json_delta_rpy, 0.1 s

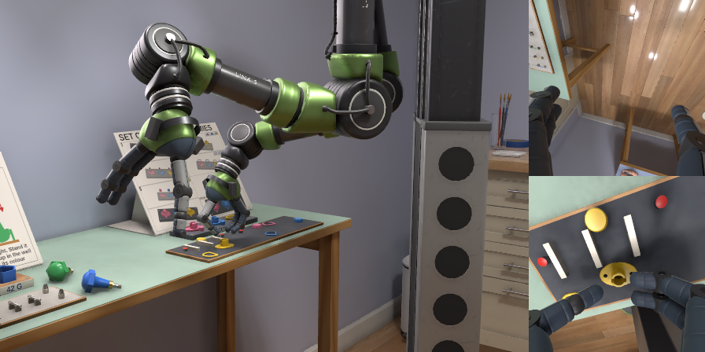R 375 -194 860, 0 0 -100, -67 -74 0, 28, tips 0 -23 130, 12 22 131, -12 22 131. L 369 448 1057, 31 17 -93, -86 47 -20, 126, tips 0 75 145, 12 -74 147, -12 -74 147. Base. Camera 68 1386 1264, 13 -98 -16, -99 -13 0

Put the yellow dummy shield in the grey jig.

{"right": {"position": {"x": 0.4, "y": -0.3, "z": -5.4}}}
